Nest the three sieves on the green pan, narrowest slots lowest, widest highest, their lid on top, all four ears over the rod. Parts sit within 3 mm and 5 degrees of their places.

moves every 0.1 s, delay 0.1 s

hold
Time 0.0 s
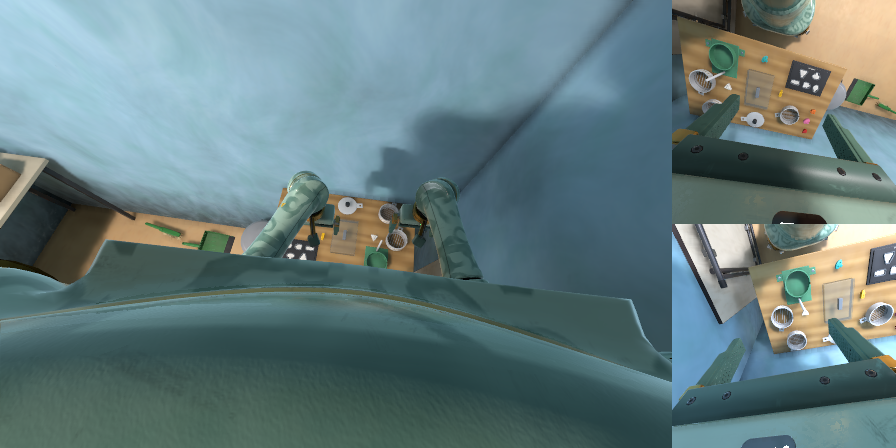C567 R558681321499600500401499512110e563612250 L487675322500600500401500512110e452612259

Le495500503
Le488500507
Le485500509
hold
hold
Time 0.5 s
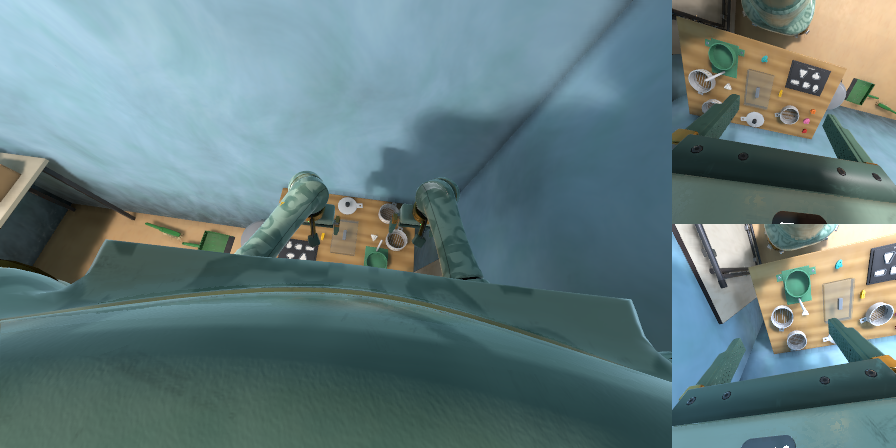C567 R558681321499600500401499512110e563612250 L487675322499600500401499512110e448612262

hold
hold
B501503499
B502511496
B503520493
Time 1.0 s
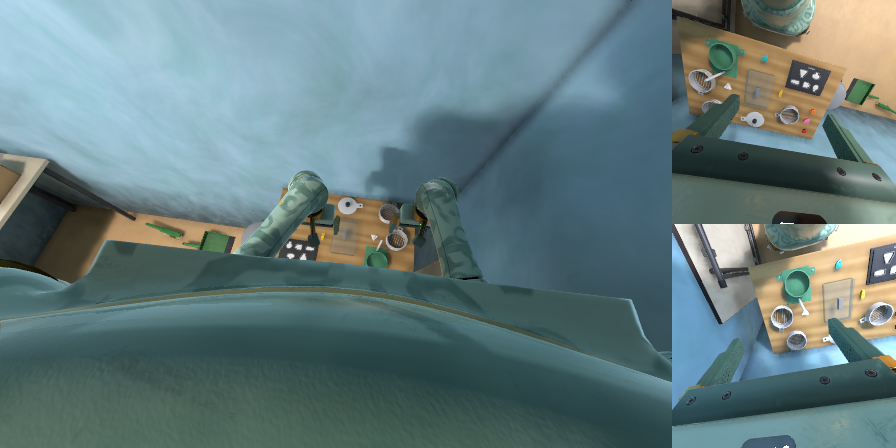C567 R557681321499600500401499512110e562612251 L486675322499600500401499512110e446612262

B505529490
L496500500 B507537487
B508544484
B510550482
B510552481
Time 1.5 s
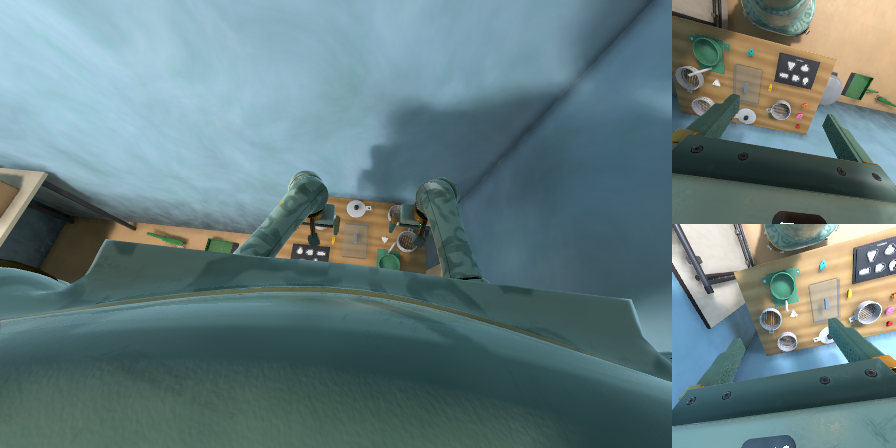C567 R558681321499600500401499512110e563612251 L487675322500600500401499512110e448612262

B510554481
B510554481
B510552481
B509547483
B508541486
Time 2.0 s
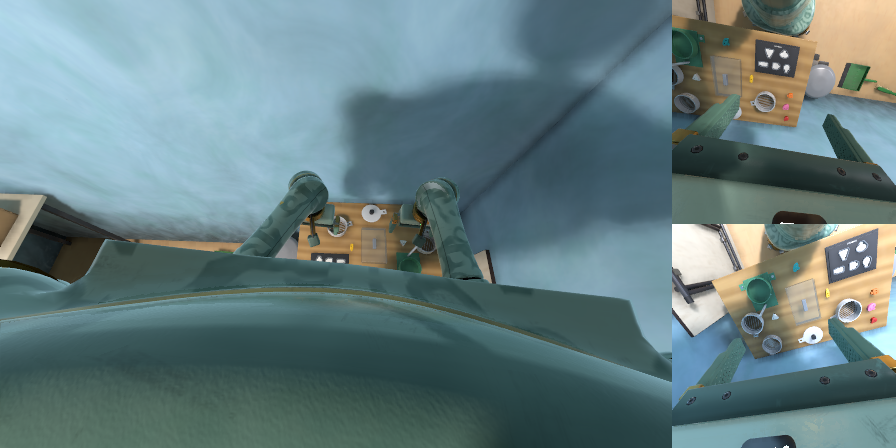C567 R558681321499600500401499512110e566612250 L487675322500600500401500512110e451612260

B506534488
B505526491
B503516494
hold
hold
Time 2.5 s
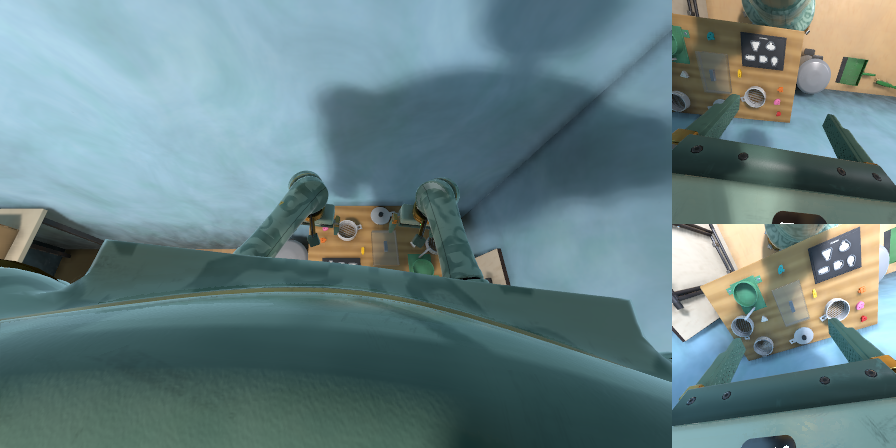C567 R558681321499600500401499512110e564612250 L487675322500600500401500512110e449612261

hold
hold
hold
R499500500500498500500 L497499501
R504503499498489500500 L490492502
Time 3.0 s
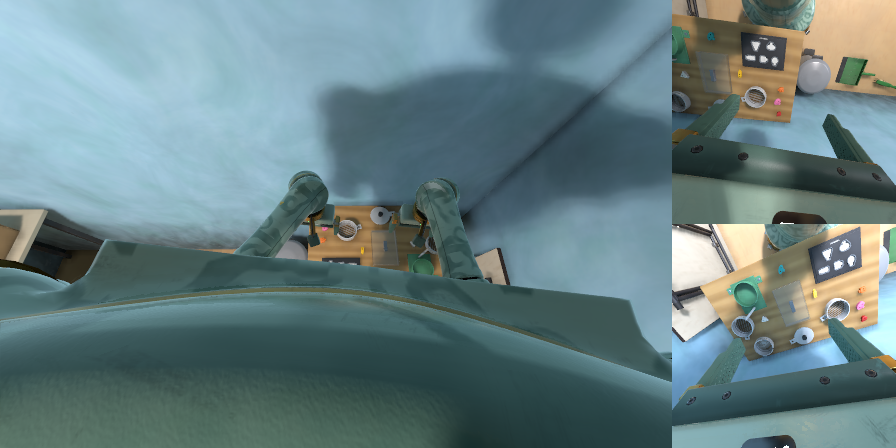C567 R558681321499600500401499512110e563612250 L487675322500600500401500512110e448612261

R509506497497478500500 L481483503501500500500
R513509496496466499500 L471475505504500499500
R515511497495458499500 L463470508506500499500
R517512496494455498500 L459467509508500499500
R517512497494455497500 L459467510509500499500
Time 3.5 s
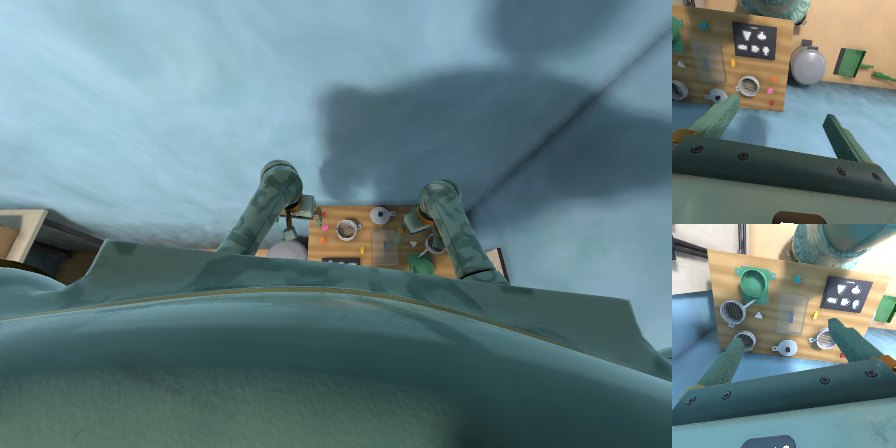C567 R565686320503600493413499450110e573610255 L471662326501600509401500512110e439613256

R518512497495454496500 L459466510510500499500
R519512497496454495500 L459466510511499499500e468496490
R519512498497454495500 L460466510511499499500
R518512499498454495500 L459466510510500499500
R517511500499454494500 L460467509508500499500
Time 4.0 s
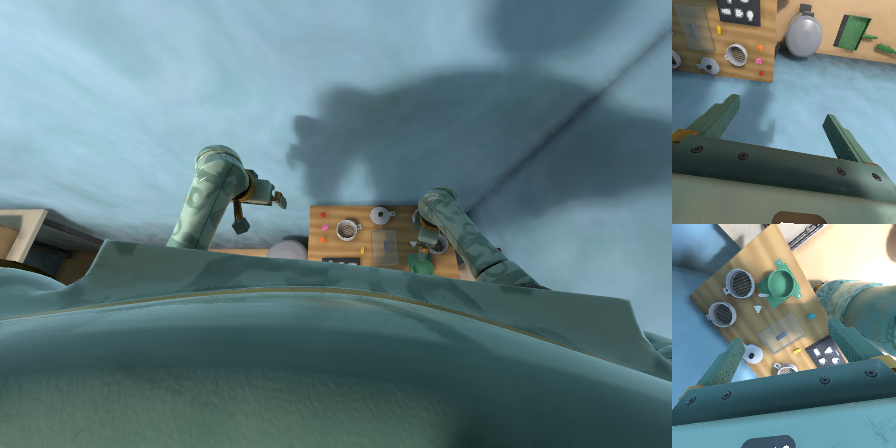C567 R574693319519598496481499402110e582607258 L450644331504596527401500512110e423611251

R517512500500455494500 L462469508506500500500
R517512500501454495500 L469474507504500500500
R516512500502454495500 L478481505
R515512501503454495500 L489490502
R515512501503454496500 L496497501
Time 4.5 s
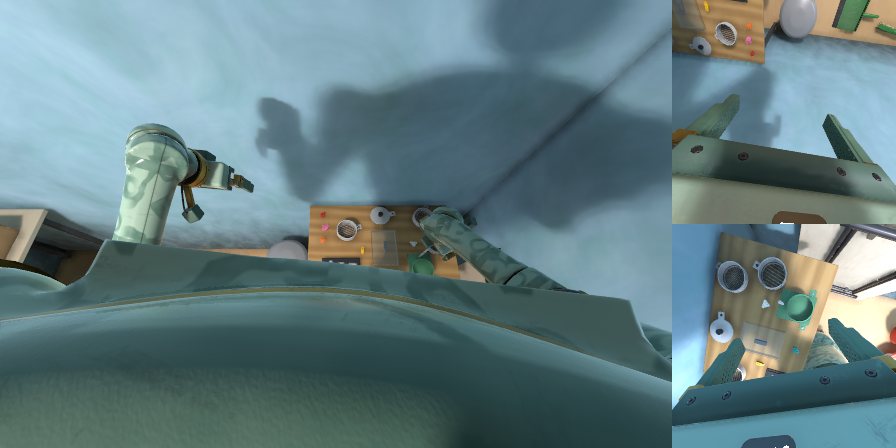C567 R583700319524595518561499421110e593604255 L436632334505594533401500512110e414608251

R514512501504454497500
R513512501505454498500
R512512500506455499500
R511511500505457500500
R509508500504465500500
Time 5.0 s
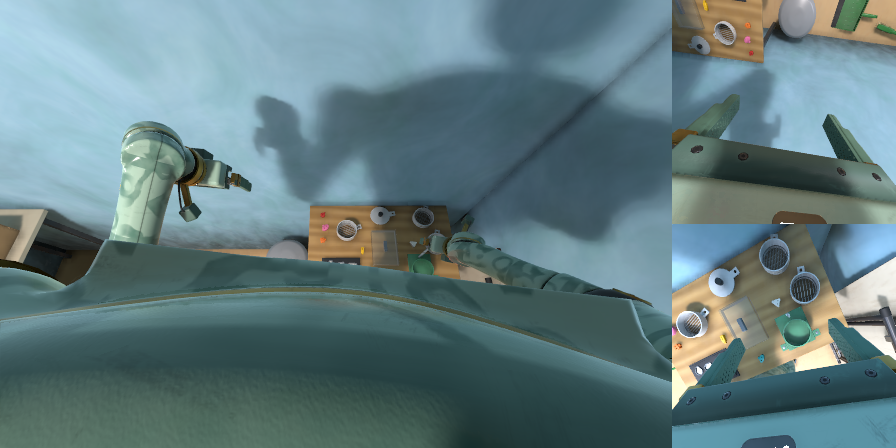C567 R589707319503592539600500492110e604598256 L436632334504594533401500512110e414608252

R507505501504475500500
R503503500502487501500
hold
hold
hold
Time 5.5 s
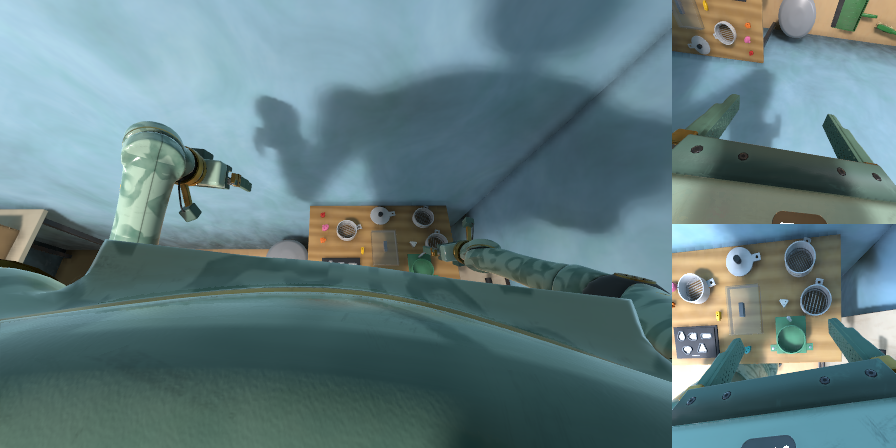C567 R591708319493591542599500516110e605596260 L436632334504594533401500512110e414608251

R500499500500500500500
hold
hold
L500501499
Re504501499 L500503499e496502500
L500504500e494503501
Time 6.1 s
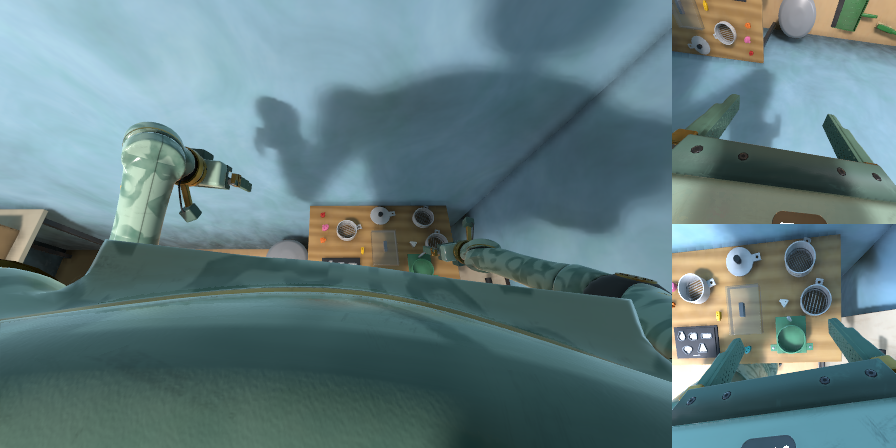C567 R591707319493591542599500516110e606595260 L436632334504594533401500512110e413608251

Re507503497 L500505500e494504501
Re507503497 L500506500e495505500
Re508503496 L500508500e496506500
Re509503496 L500508500e497507500
Re510504496 L500510500e496509500
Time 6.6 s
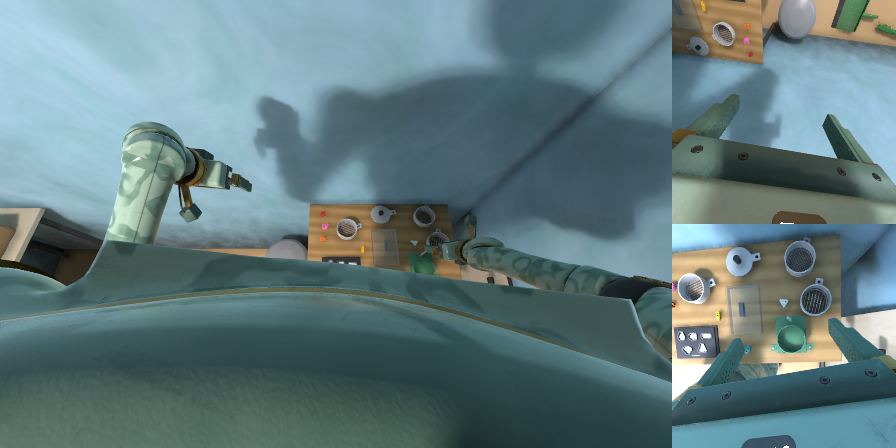C567 R591704319493591542599500516110e609593258 L436632334504594533401500512110e411607252

R500499500e511505496 L500511499e496510500
Re511505496 L499512499e496511500
Re511505497 L499513500e496512500
Re511506497 L500514500e496513501
Re511506496 L500515500e496513501
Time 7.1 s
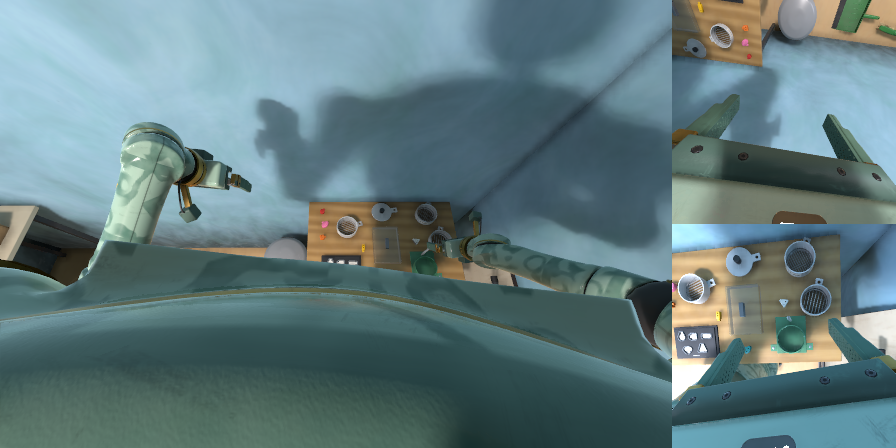C567 R591696319493591542599500516110e615589256 L436632334504594533401500512110e409606252

Re511507496 L500516500e496514500
Re511507496 L500517500e496515500
Re511508497 L500518500e496517501
Re512508497 L500519500e496518501
R499499500e511508497 L500519500e496518501
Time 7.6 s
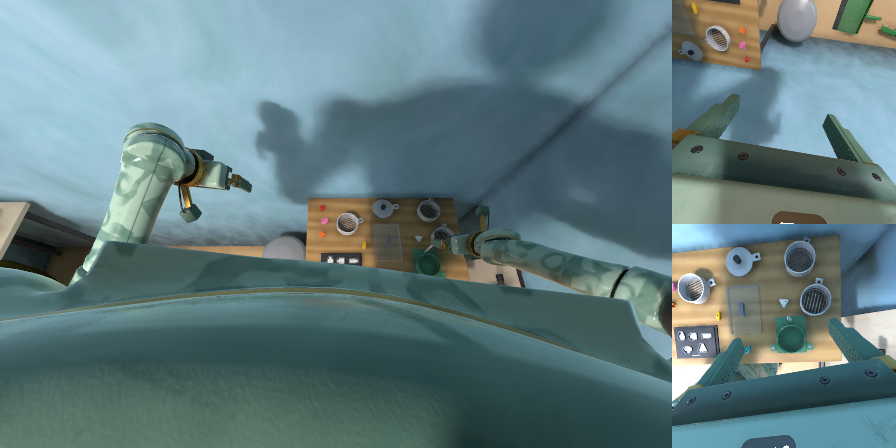C567 R591687319493591542599500516110e621584253 L436632334504594533401500512110e407605252

Re511508497 L500519499e496518500
Re510509497 L500520499e496518500
Re509509497 L500521500e496518500
Re509509497 L500522500e496518500
Re509509497 L500522500e496518500
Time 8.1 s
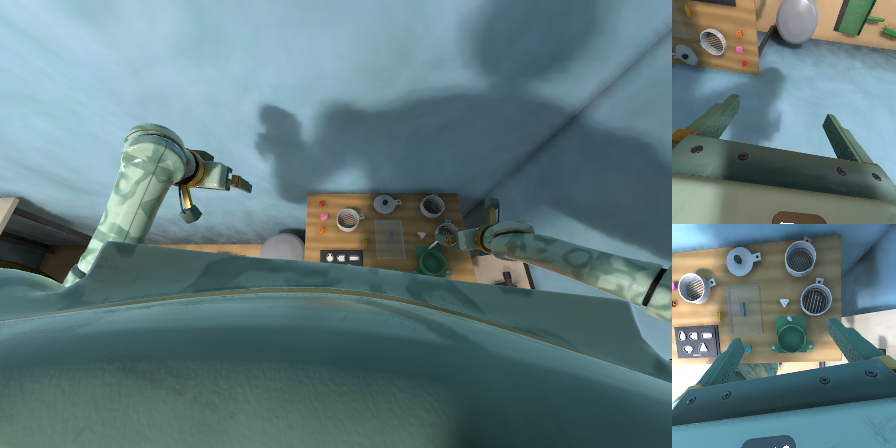C567 R591676318493591542599500516110e626577251 L436633333504594533401500512110e405604252

Re508509498 L499523499e496519499
Re508509498 L499523500e496519499
Re508509497 L500523500e496519500
R499500500e507509497 L500521500e496519501
Re507509498 L500520500e496519501
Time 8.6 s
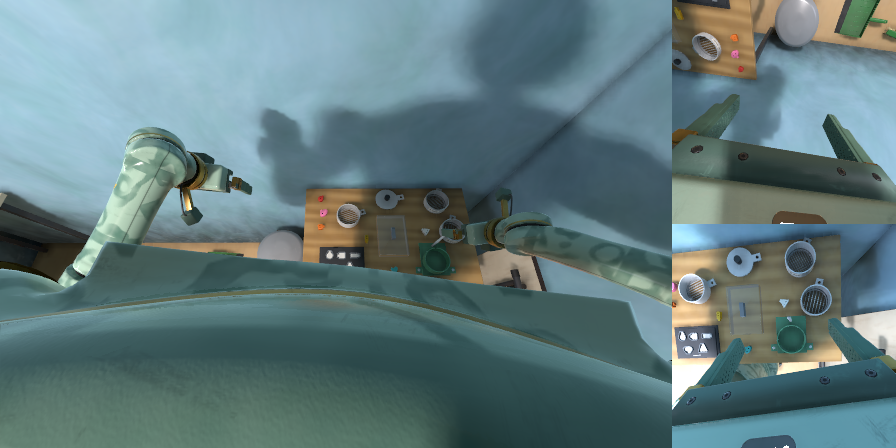C567 R591665318493591542599500516110e631571249 L436634333504594533401500512110e403603252

Re507509498 L500520500e496519501
Re507509497 L500520499e496519501
Re506510497 L500520499e496519501
Re506510497 L500521500e497519501
Re506509497 L500522500e497519501
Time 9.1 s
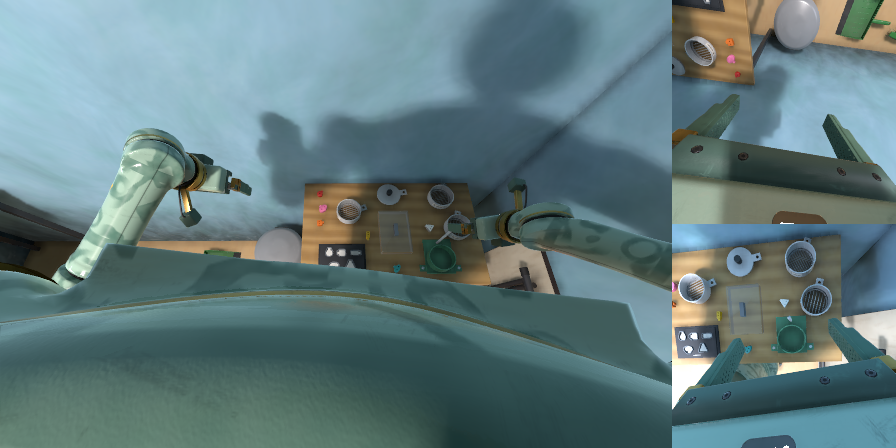C567 R591653317493591542599500516110e634564247 L436633332504594533401500512110e401601252

R500500500e505510498 L500521500e496519501
Re505510498 L500520500e496519501
Re505510497 L500520500e496518501
Re504510498 L500520500e496518501
Re504510498 L500520500e496518501
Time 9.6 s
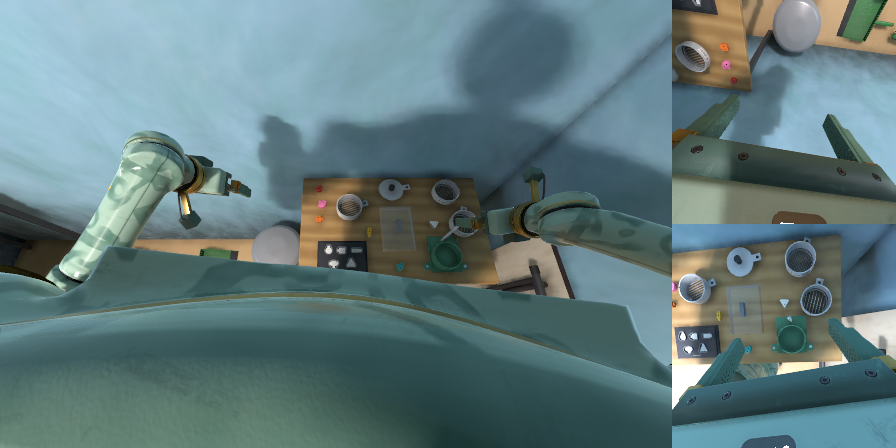C567 R591642316493591542599500516110e637558244 L435634331504594533401500512110e399600251

Re504510498 L500520500e496518501
Re504510498 L500521500e495518501
Re504511498 L500521499e495518501
R499500500e504511497 L500520499e495518502
Re503511498 L500520500e495518502
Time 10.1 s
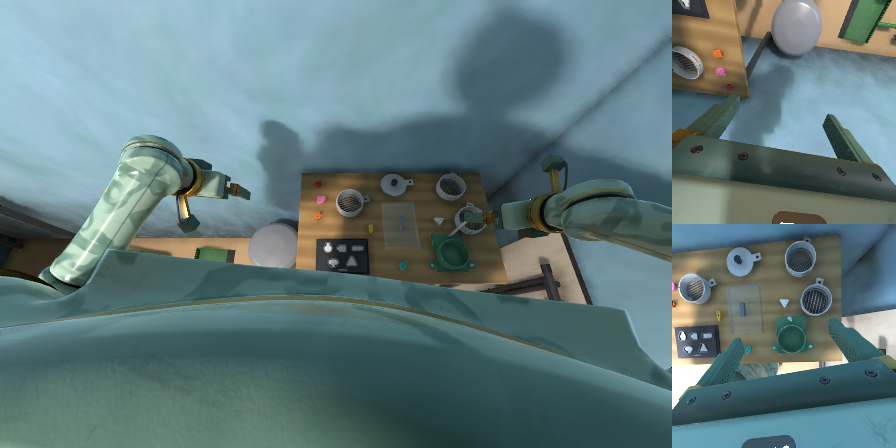C567 R590631314493591542599500516110e639552240 L435633329504594533401500512110e396598250

Re503511498 L500519500e495518502
Re503511497 L500518500e495517503
Re503511497 L500517500e495517503
Re502510498 L500516500e495515503
Re502509498 L500515500e495513502
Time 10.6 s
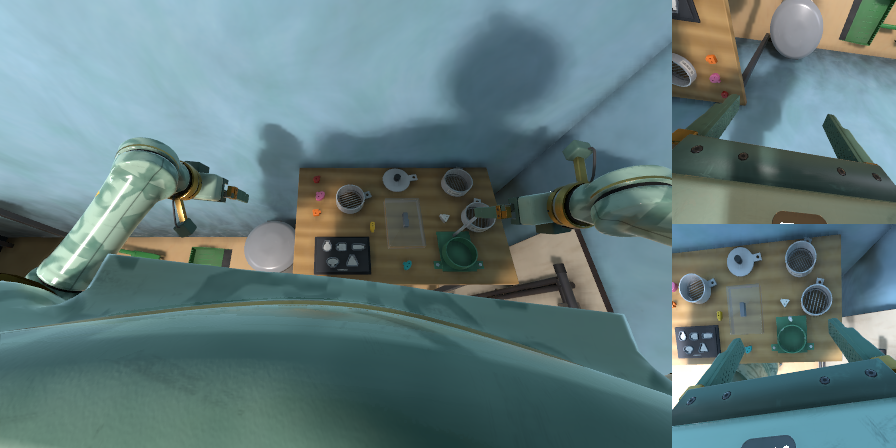C567 R590619311493591542599500516110e640547237 L435632326504594533401500512110e393596249

R500501500e502508499 L500514500e496511502
Re501508499 L500514499e496511501
Re501507499 L500513499e496509501
Re501506499 L500511500e496508502
Re501506499 L500510500e496507502
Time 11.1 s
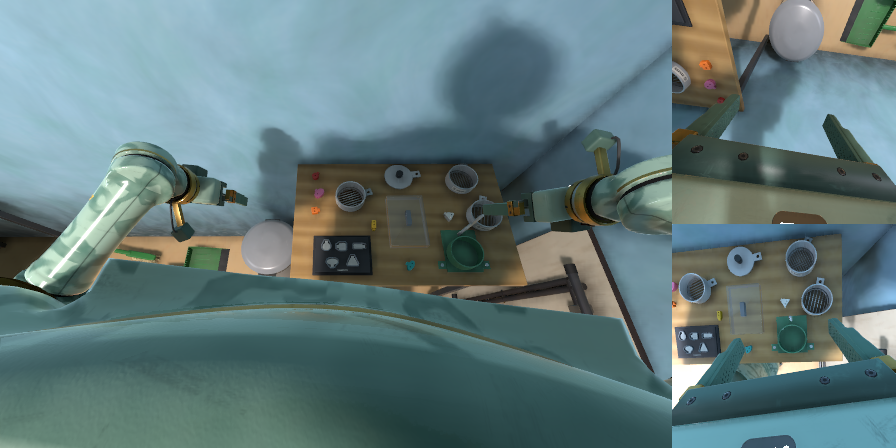C567 R590612309493591542599500516110e640543234 L435632324504594533401500512110e391594248

Re501506499 L500509500e496506502
Re501505499 L499508500e496505501
R500501499 L500507500e496504501
L500506499e496502502
L500504500e496500502
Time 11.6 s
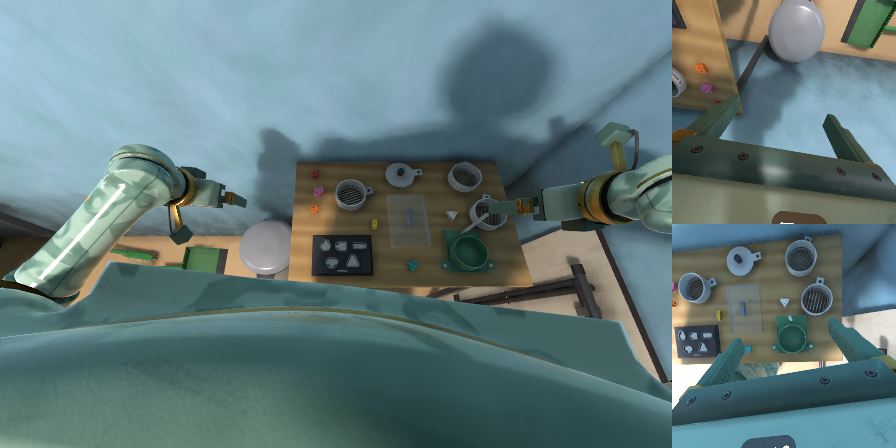C567 R590608308493591542599500516110e641541232 L434632323504594533401500512110e389592248

L500503500e496499502
Le497499501
hold
hold
R502510510500501500500
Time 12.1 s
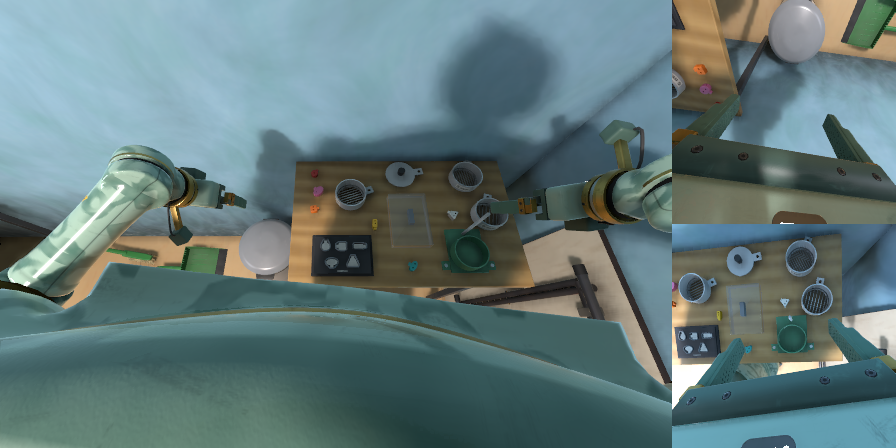C567 R590608308493591542599500516110e641541232 L434631323504594533401500512110e387591248

R504520522500502500500
R506529533501504500500
R507534539502507500500
R508537541502509500500
R509537543503511500500
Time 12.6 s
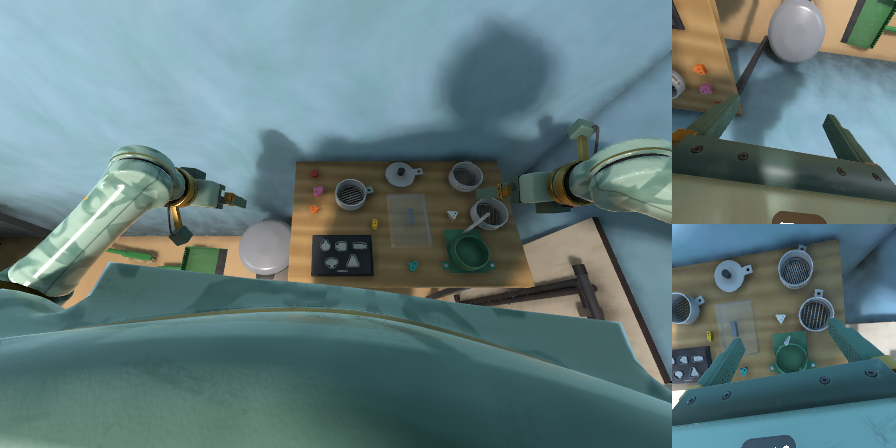C567 R592621322496590543600500508110e638551241 L434632323504594533401500512110e387591248

R509537543504512500500
R509538542504513499500
R509537541503513499500
R509537542503512499500
R508537541503510499500
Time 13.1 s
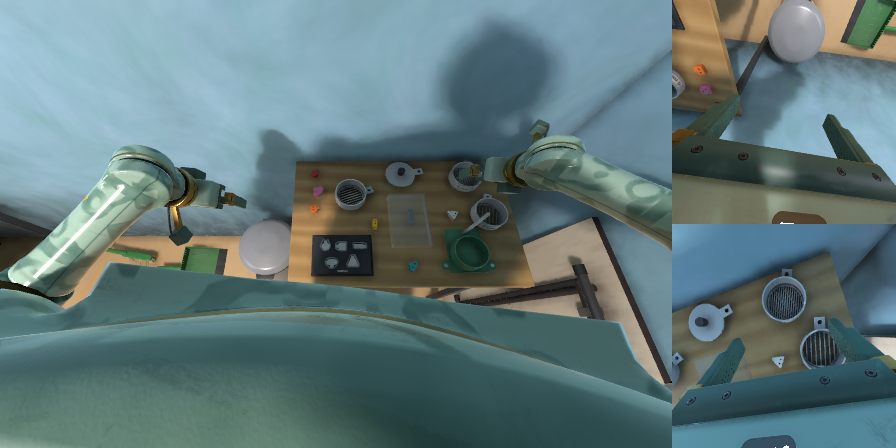C567 R597643347507588547599500484110e626571261 L434632323504594533401500512110e388591248

R508536538503507499500
R506530531502504500500
R504522521
R503511511 L500500499
R502503503501500499500
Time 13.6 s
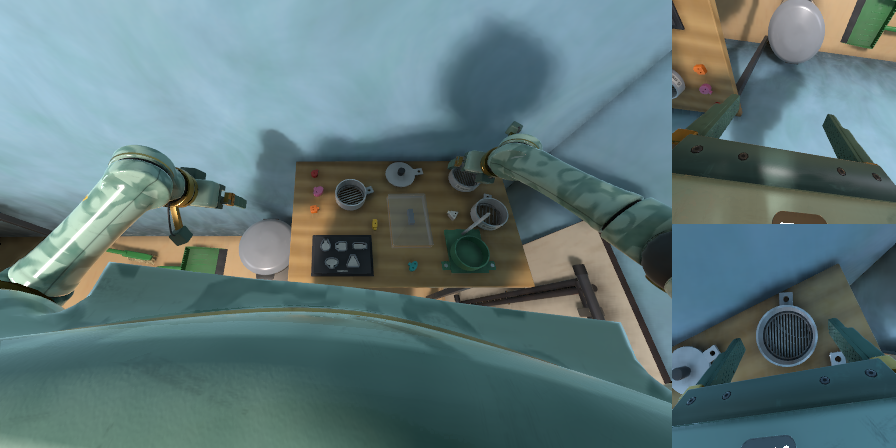C567 R600657361510587548597501478110e613579272 L434632323504594533401500512110e388591248

hold
hold
R500511500
R499521500
R499523500500499500500
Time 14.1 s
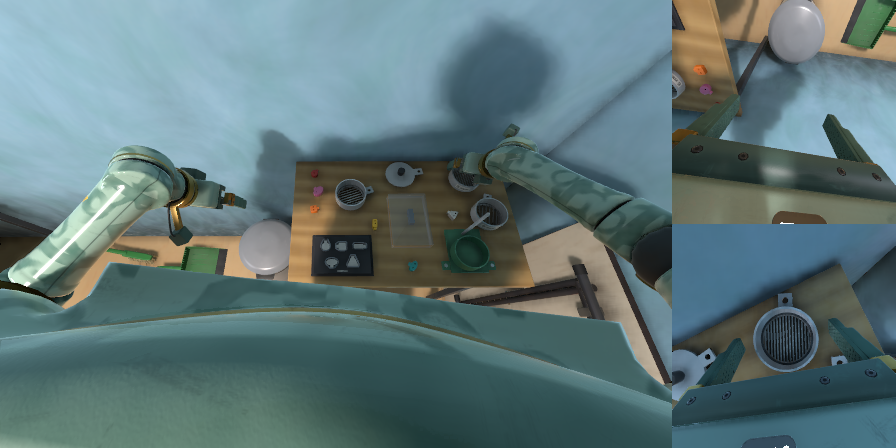C567 R600662361511587548597500478110e611581272 L434632323504594533401500512110e387591248

R500516500
R500509500
hold
hold
hold
R500499499500500500460
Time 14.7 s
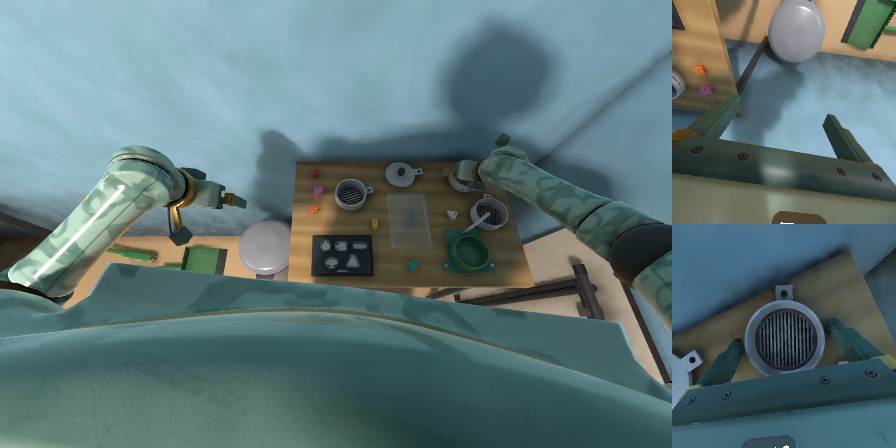C567 R600667362511587549598500478110e608582273 L434632323504594533401500512110e388591248

R500499499500500500460
R500500500500500500460
R500500500500500500490
R500492500500500500490
R500479499500500500490
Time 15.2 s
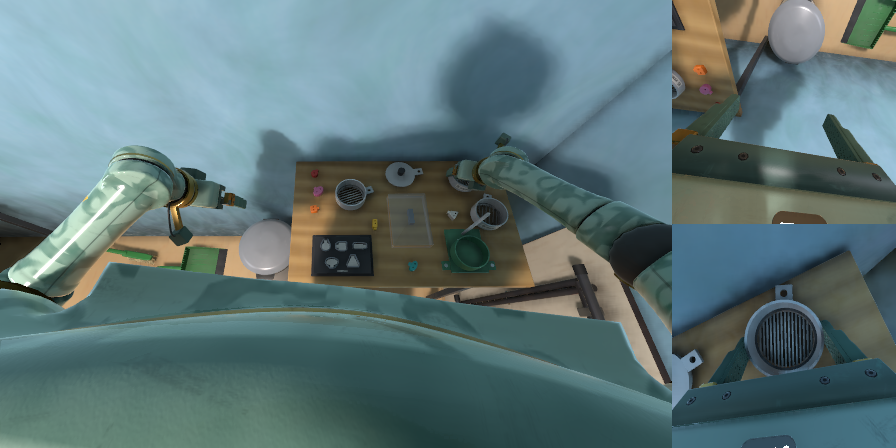C567 R600666361511587548598500479089e609582273 L434632322504594533401500512110e388591248

R499465495501499500500
R497455488500498500500
R496451479500495500500
R495454471500493501500
R494458464500492501500
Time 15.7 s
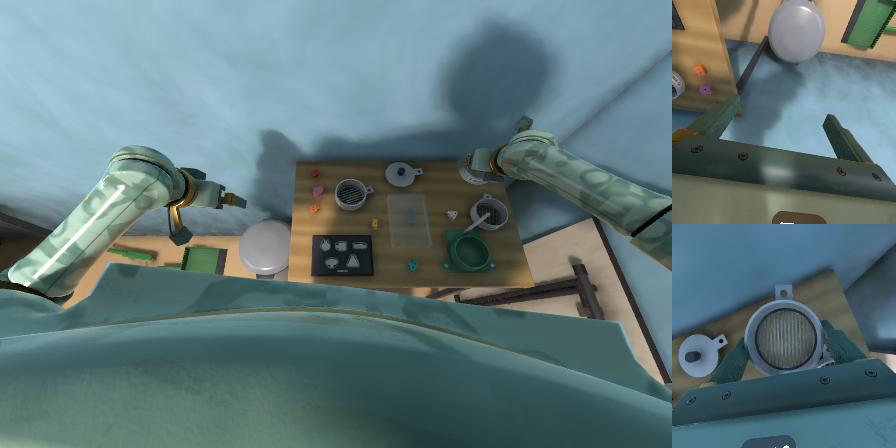C567 R599643353508586550599500485089e624572263 L434632323504594533401500512110e388591248

R493463460499490500500
R492467457499489500500
R492471454499489501500
R492475450499489501500
R492479448500489500500
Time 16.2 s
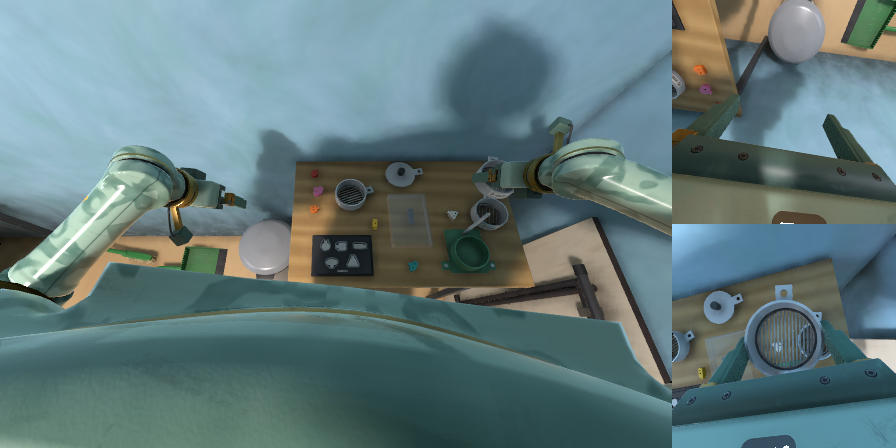C567 R595627330498586550600500503089e636557246 L434632323504594533401500512110e387591248

R491485447500490500500
R491493447499492501500
R492505452499494501500
R494517462499496500500
R496522475500497500500
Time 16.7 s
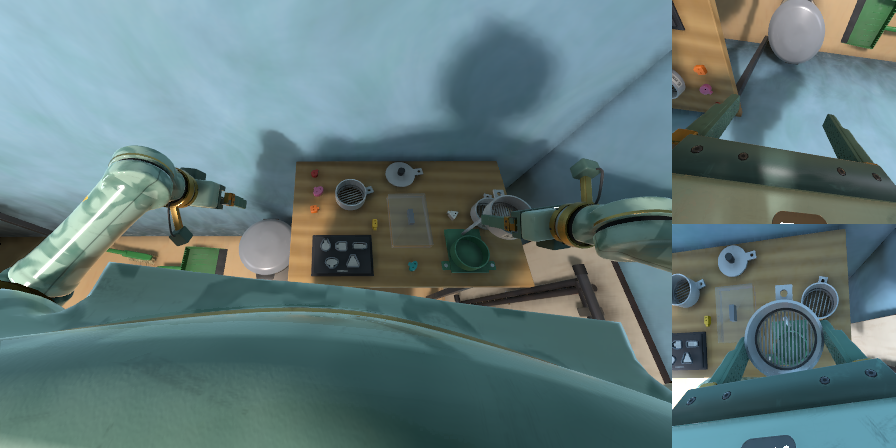C567 R591626305492587549599500516089e640545231 L434632323504594533401500512110e388591248

R498520488
R500513495
R500505499
hold
hold
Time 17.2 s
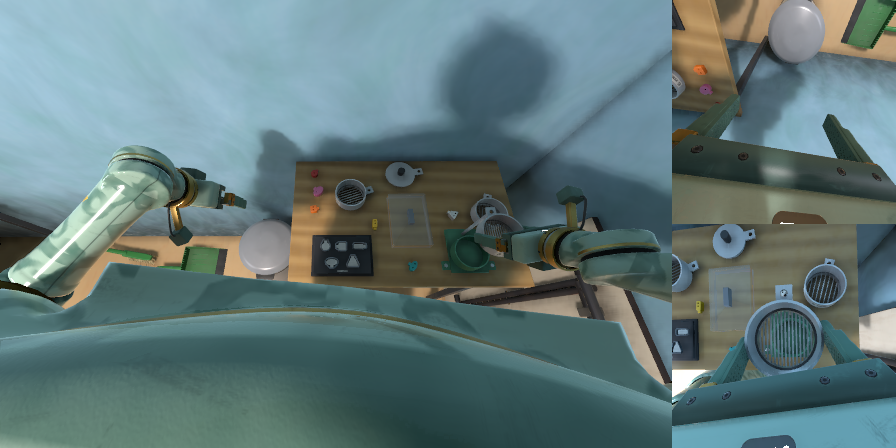C567 R590632302491587549598500518089e640547230 L434632323504594533401500512110e388591248

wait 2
R501500501
R502501503
R501504503
R500508501
R500511499
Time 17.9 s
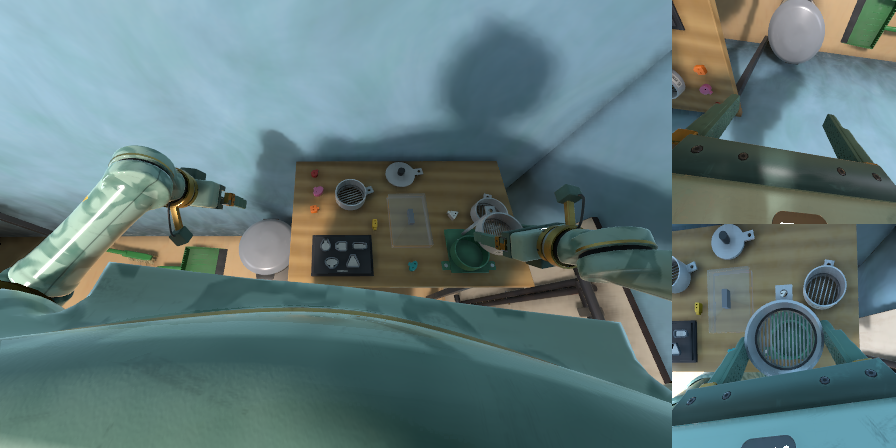C567 R591634303491586549598500518089e640549231 L434632323504594533401500512110e387591248

R500514499
R500521500499500500500
R500527499
R499532500
R499533500
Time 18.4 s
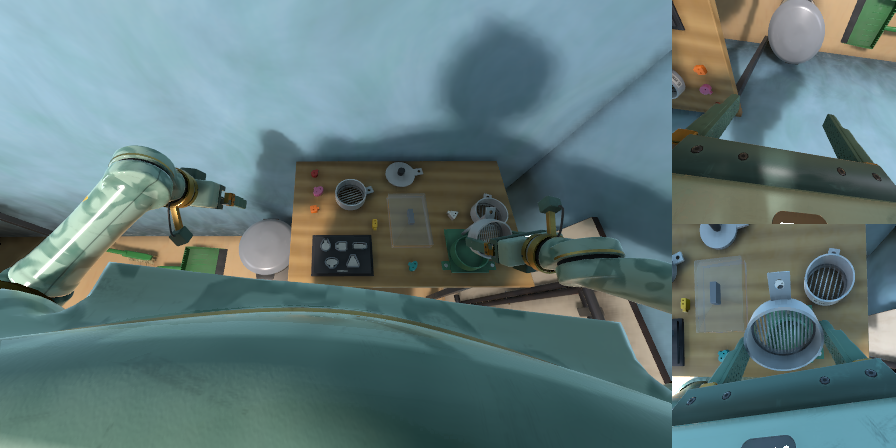C567 R591644302491586549598500518089e639554233 L434632323504594533401500512110e388591248

R500531500
R500530495e495515508
R501519500
R500511500
R499508499
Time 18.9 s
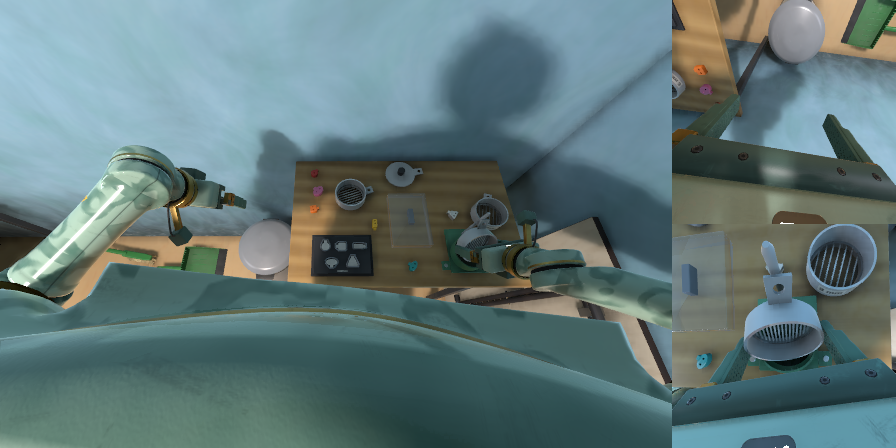C567 R590658303491587549598500518089e636563236 L434631322504594533401500512110e387591248

R500508500
hold
hold
hold
hold
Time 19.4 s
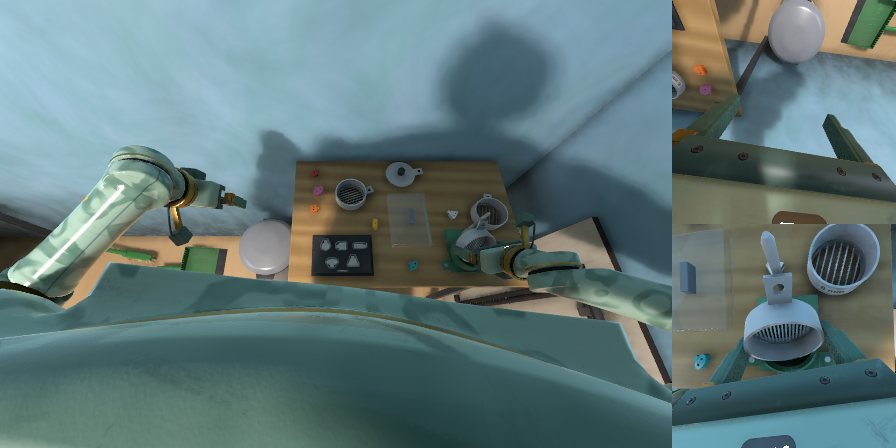C567 R590658303491586550598500518089e636564237 L435632323504594533401500512110e388591248

R500492499
R500477497
R500464499
R500459499
R500453503498502500500
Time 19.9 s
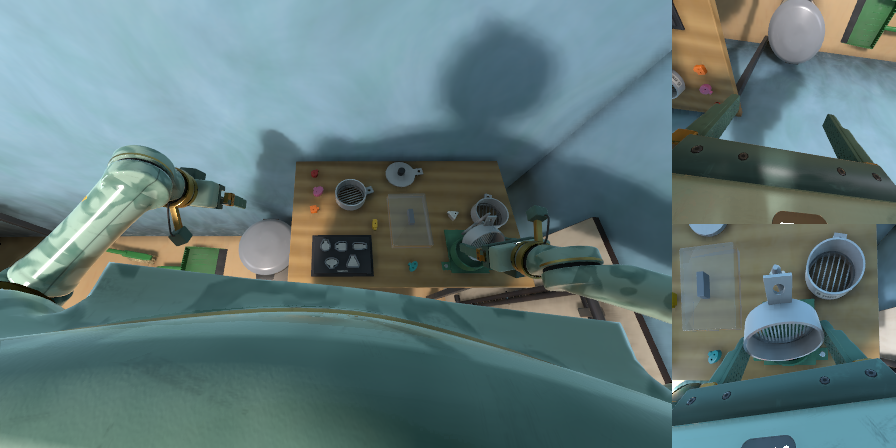C567 R591645302491587549598500517089e638555234 L434631323504594533401500512110e387591248

R500449507496504499500
R499450515494506499500
R499455524492507499500
R499467537490508499500
R499483546488509499500
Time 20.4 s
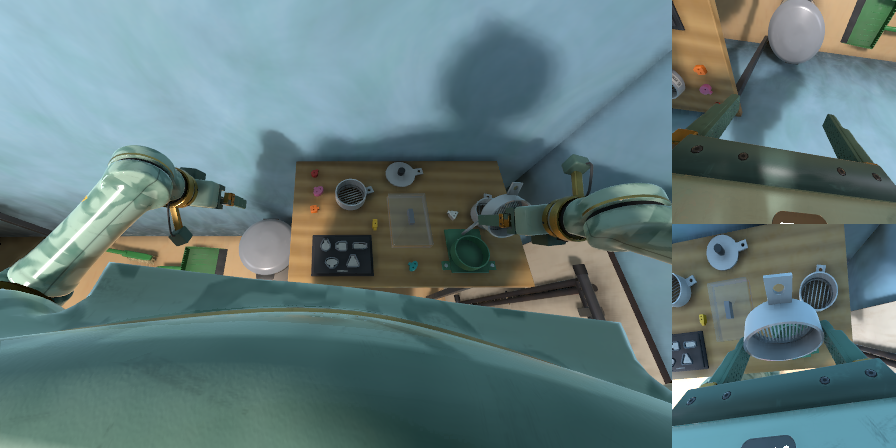C567 R591622312498592539600500506089e639550239 L434631323504594533401500512110e387591248

R498501550488511500500
R498515549488511500500
R498527544489511500500
R498535538489510501500e470521545
R499543532490509501500e469520538
